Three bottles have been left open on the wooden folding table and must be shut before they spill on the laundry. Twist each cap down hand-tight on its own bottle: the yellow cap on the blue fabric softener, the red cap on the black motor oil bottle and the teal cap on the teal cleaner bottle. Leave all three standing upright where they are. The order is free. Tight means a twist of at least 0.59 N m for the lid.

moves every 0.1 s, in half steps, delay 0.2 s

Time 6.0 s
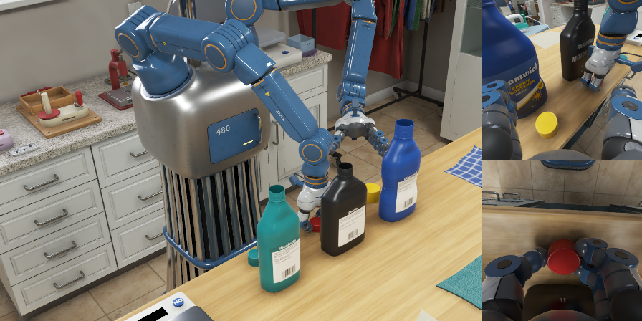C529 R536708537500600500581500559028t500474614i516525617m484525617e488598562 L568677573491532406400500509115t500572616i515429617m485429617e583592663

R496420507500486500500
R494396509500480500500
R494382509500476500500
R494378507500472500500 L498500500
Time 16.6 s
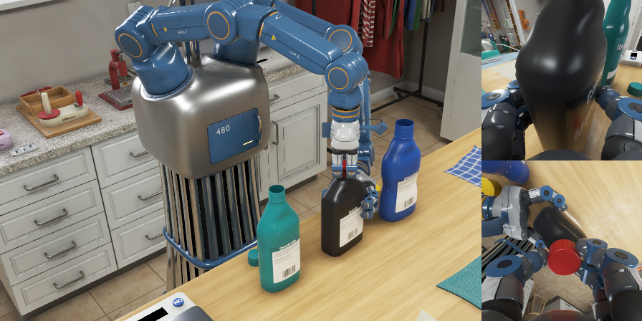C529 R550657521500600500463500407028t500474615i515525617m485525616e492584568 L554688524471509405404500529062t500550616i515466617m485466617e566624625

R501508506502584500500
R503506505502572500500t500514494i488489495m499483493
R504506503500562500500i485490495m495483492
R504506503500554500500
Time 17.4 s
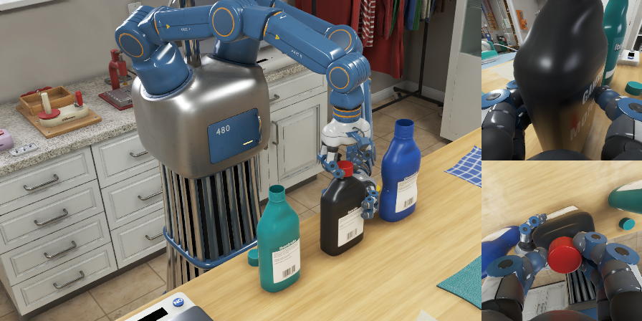C529 R550658521500600500401500487027t500475615i523521615m494529616e494585571 L554688524469509405405500531063t500549616i515464618m485464618e566623625

R500506500500540500500t501514493i480493496m489480492
R502506502500538500500
R504506503500536500500t501514493i484496498m490478491
R504506503502534498500
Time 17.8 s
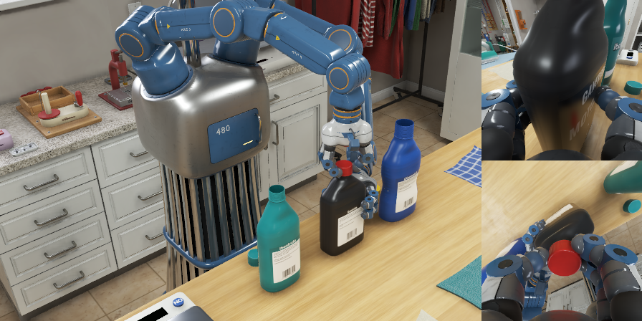C529 R550658520500600500400500509026t500475615i520519614m492530617e494586571 L554688525468509406405501532063t500549615i516464618m485464618e566623625

R504506503502530498500t501514493i484499498m489477490
R503506505500520500500t501513493i488501499
Rt501513493i489502500
R505506505500506498500t501513493m491477490
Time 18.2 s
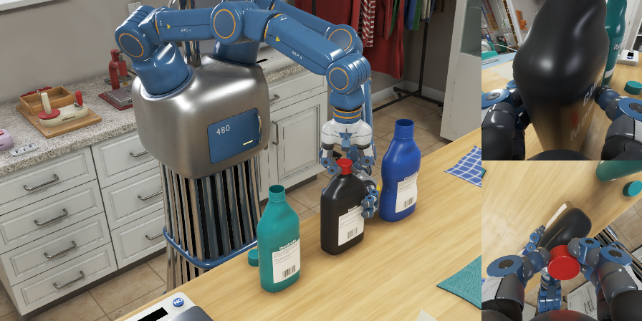C529 R550658520499600500404499528024t500476614i516516614m490530617e494587571 L555688525469509405405501531062t500549615i516465618m485464618e566623625

Rt501513494m490477490
Rt501510496i495502501m494482493 Lt500486498i499512496m499513496
Rt500503498i498501500m498493498 Lt500495500i500504499m500505499
Rt500499500i500501500m500499500 Lt500501500i500499500m500499500
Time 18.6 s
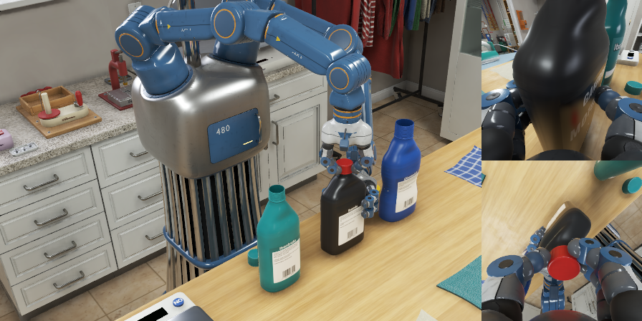C529 R550658520499600500404500529024t500476614i516516614m490530617e494587571 L555688525469509405405500531062t500549615i516465618m485464618e566623625

Rt500499500i499502500m499501500
R503506507t500498500i498503500m498501500 Lt500501500i500498500m500498500
Rt500498500i498504501m498501500 Lt500502500i500498500m500497500
Rt500494500i498511502m498504500 Lt500505501i500493500m500493500
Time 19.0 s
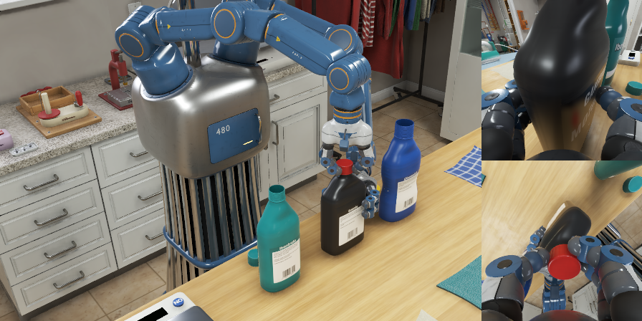C529 R550658520500600500405500530027t500474615i519516613m492532617e494587571 L555688524470509405405500530066t500552615i516464618m485463618e566623625

Rt500493501i497517504m497505500 Lt500505501i500489500m500489500
Ri497520504m495505500 Lt500504501m500491500
Rt500496501i496518503m495503500
R500496500500498500500t500496500i496515501 Lt500504500i499493499m499493499
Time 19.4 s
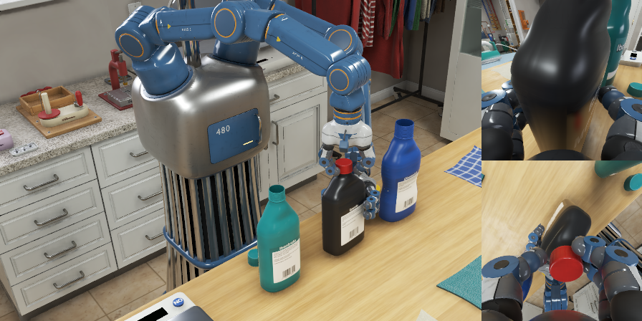C529 R550659521500600500405500531039t500469615i518526615m489536617e495587571 L554688524471509405404500529077t500556616i516457618m485456618e566624625

R498480500500484500500t500491500i498509500m498506500 Lt500508500i499489500m499489499
R496464499500464500500t500491500i500504500 Lt500513500i500484500m500485500
R484456499500442500500m500503500 Lt500512500i500482500m500482500
R467460499500426500500 L498500500i500487500m500487500
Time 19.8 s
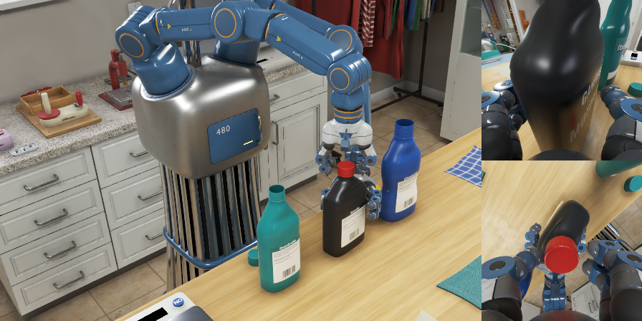C529 R550656521500600500402500522055t500462616i514541617m485540617e494584571 L555688524471509405404500529092t500562616i515447618m485447618e566624625

R452472496500418500500
R440484494500414500500 Li500495500m500496500
R432494492500412500500
R430498493500412500500 Lm500499500
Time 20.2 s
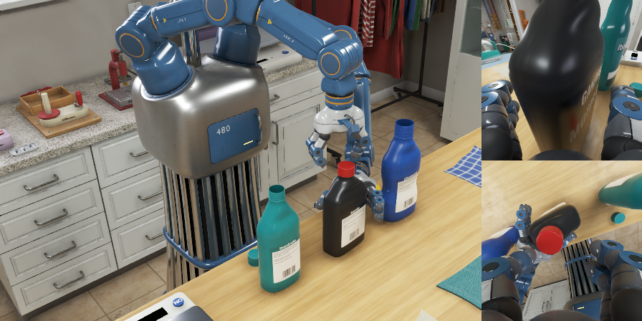C529 R542649520500600500406500466061t500458616i515542617m485542617e487570570 L554688524471509405404500529115t500572616i515432618m485432618e566624625

R428500493500414500500
R428500493500414500500 L500498502i500501500
R428502493500412502500 L500498510500494500500
R428502493500412502500 L499498522502486500500
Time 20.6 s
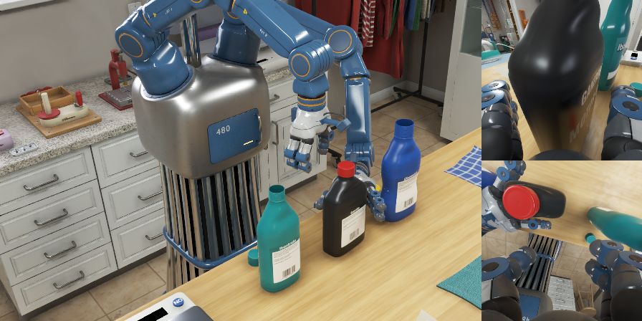C529 R527649518500600500447500415062t500457616i515542617m485542617e475560567 L554688524471509405404500529115t500572616i515429618m485430618e566624625

R428502493500412500500 L498498540502478500500
R428502493502412500500 L490496555502474498500
R430502493502412500500 L477494563506480499500
R432506492500414500500 L466490562511490498500
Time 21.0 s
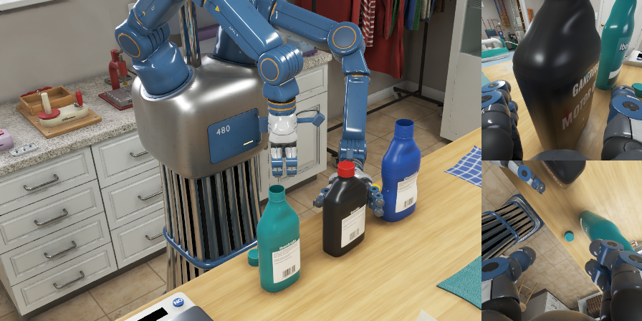C529 R511649516500600500512500401062t500457616i515542617m485542617e462554562 L554688530483510402401500517115t500572616i515430618m485430618e572623633

R440516494500414500500 L458490563513498499500
R450526494500412500500 L457490560513500499500
R460538494500412500500 L463490549511500498500
R470548496500412500500 L475492533508500500500
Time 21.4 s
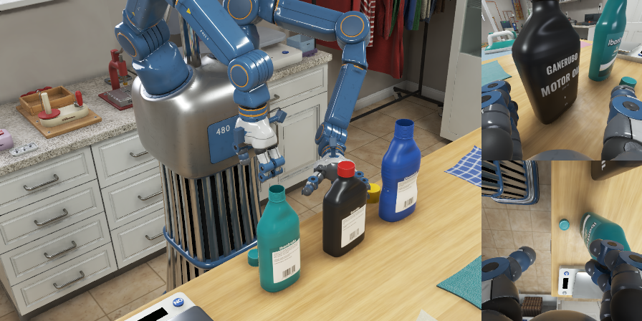C529 R497652515500600500571500430062t500457616i515542617m485542617e451553558 L546686544491519402400500509115t500572616i515430618m485430618e577616641

R482562496500412500500 L488496516
R493574496500414500500 L497500505
R498582498500414500500
R501586496500414500500 L500500500
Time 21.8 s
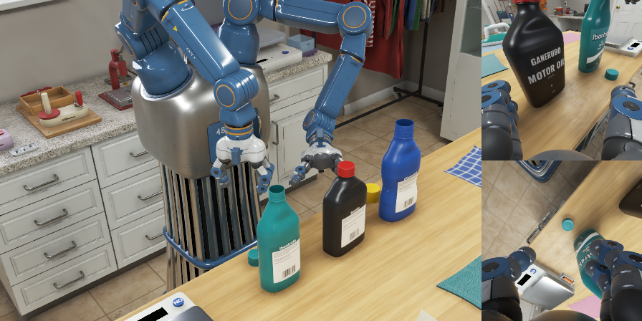C529 R492664514500600500599500490062t500457616i515542617m485542617e447561551 L542685550491523403400500509115t500572616i515430618m485430618e578613642

R503594495500422500500
R503596495498436500500
R506582493498464500500
R506558493500488500500
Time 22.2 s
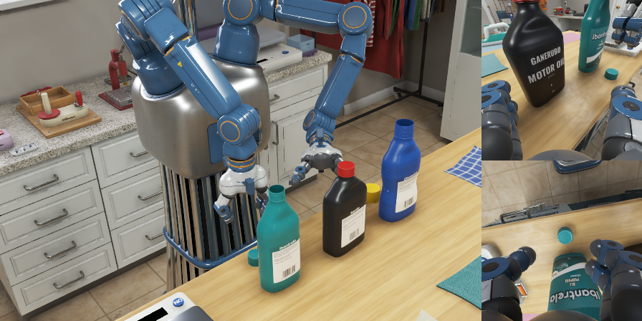C529 R492684513500600501587500549062t500457616i515542617m485542617e449577544 L542685550491523403400500509115t500572616i515430618m485430618e578613642

R503530496
hold
hold
hold
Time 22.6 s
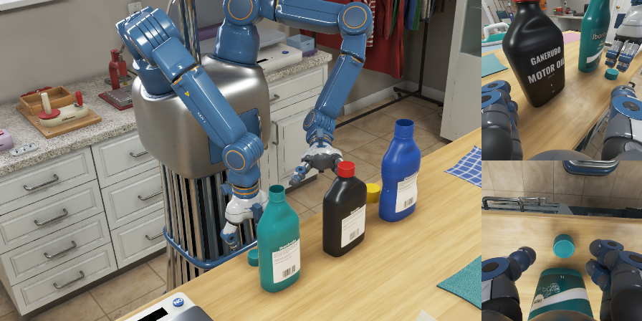C529 R493695511500600501581500559062t500457616i515542617m485542617e451584542 L542685550491523403400500509115t500572616i515430618m485430618e578613642

R503508496t500502500i500497500m500497500
R506520491t500504500
R509532488t500502500i500498500m500498500
R509540488t500504500i500497500m500497500
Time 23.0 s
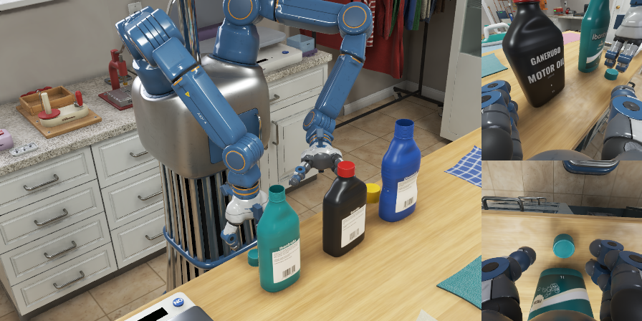C529 R494697511500600500581500558060t500458616i515541617m485541617e451587542 L542685550491523403400500509115t500572616i515430618m485430618e578613642

R506540493t500509498i500492499m500492499
R502534498t500504500i500495500m500495500
R500524500t500504500i500495500m500495500
R500514500t500503501i500496500m500496500
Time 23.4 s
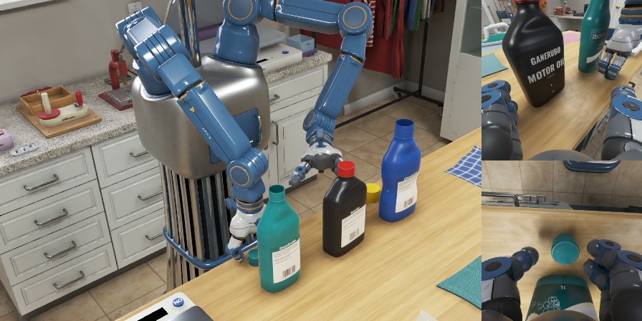C529 R495706508500600501581500558048t500465615i515535617m485535617e454595541 L542685550491523403400500509115t500572616i515430618m485430618e578613642

Ri500496500m500496500
Rt500504500i500496500m500496500
Rt500504500i500496500m500496500
Rt500505500i500496500m500496500
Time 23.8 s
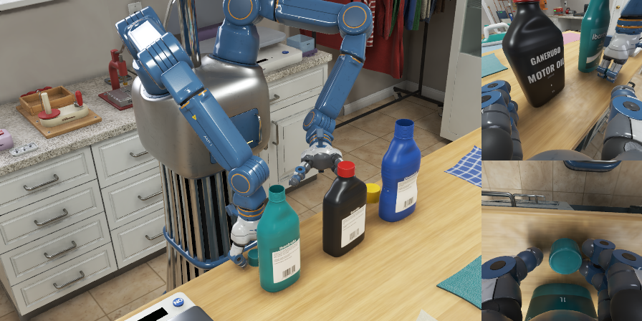C529 R495708508500600500581500558042t500467616i515532617m485532617e454597541 L542685550491523403400500509115t500572616i515430618m485430618e578613642

Rt500504500i500496500m500496500
Rt500504500i500496500m500496500
Rt500504500i500496500m500496500
Rt500502500i500499500m500499500
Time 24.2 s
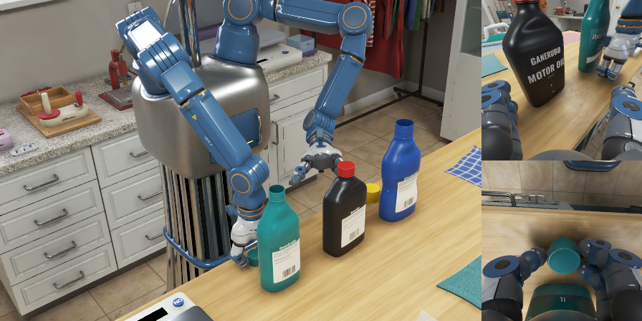C529 R495708508500600500581500558033t500472616i515528617m485528617e454597541 L542685550491523403400500509115t500572616i515430618m485430618e578613642

R498500502t500508496i500494497m500494497
Rt500515493i500489495m500489495
Rt500517491i500486494m500486494
hold
R500496500i499486494m501486494
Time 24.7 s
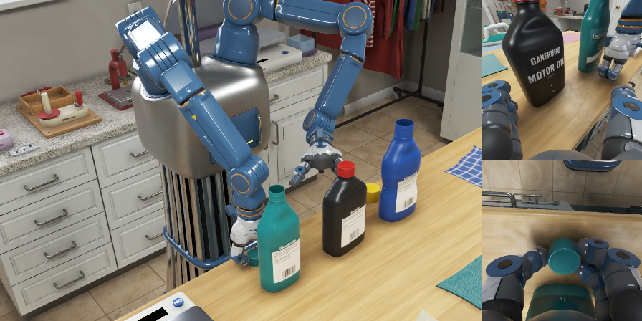C529 R495708508500600500581500558029t500475615i516526617m485526617e454597541 L542685550491523403400500509115t500572616i515430618m485430618e578613642

R500480502500496500500
R499456504500492500500
R497428505500490500500
R494406507500486500500 L498498500
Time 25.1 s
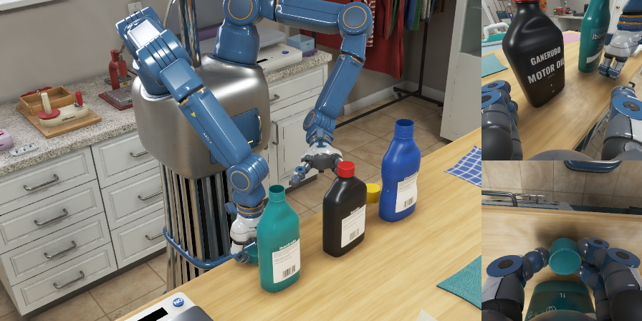C529 R495703509500600500580500561027t500475615i517526617m484525616e453593541 L542685550491523403400500509115t500572616i515430618m485430618e578613642

R494394507500484500500i495486494m504489495 L484498490504496499500
R494390507500484500500 L466496477508488500500
R495388505500480500500 L445494462510480502500
R497390504502474500500i494486494m506489495 L429494450512474502500
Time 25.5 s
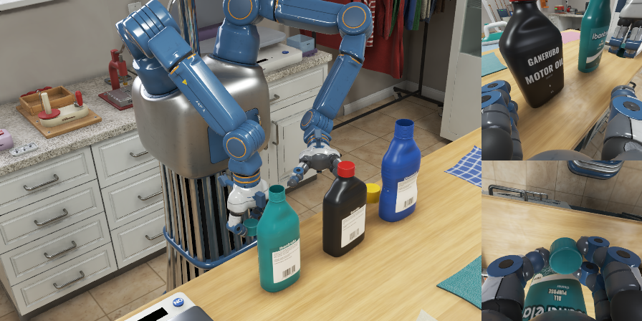C529 R494681510500600499572500569026t500476614i518526617m482524616e447575544 L538685548495526404400500505115t500572616i515430618m485430618e576613638

R502390498502466500500 L416494442512468502500
R506390493500456500500e470458516 L409494436512464502500
R511390486500446500500 L407494436510462500500
R514392481502438500500i493486493m507489495 L407494436506462499500
